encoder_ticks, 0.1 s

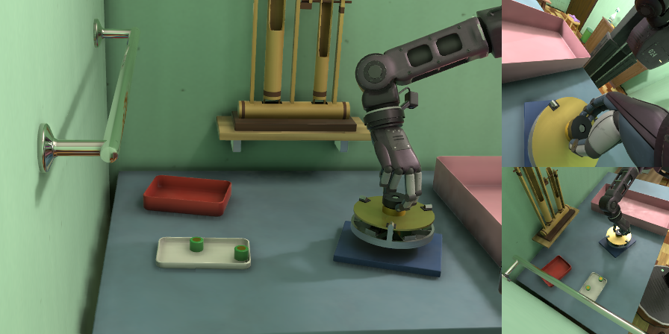R joints 115 51 -133 97 129 -81 -126, 408 -250 899, 13 -5 -99, -90 42 -14, 35, tips 14 15 104, 20 62 105, 5 62 105, -8 36 47, -18 35 43. Torso joints 612. Base. Camera -119 772 1373, 59 -72 -36, -76 -64 4
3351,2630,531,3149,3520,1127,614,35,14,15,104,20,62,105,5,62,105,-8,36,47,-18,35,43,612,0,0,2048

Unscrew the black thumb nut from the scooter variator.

3415,2527,415,3173,3496,1121,345,20,12,34,100,19,53,103,5,53,102,-8,36,47,-18,34,43,613,0,0,2048
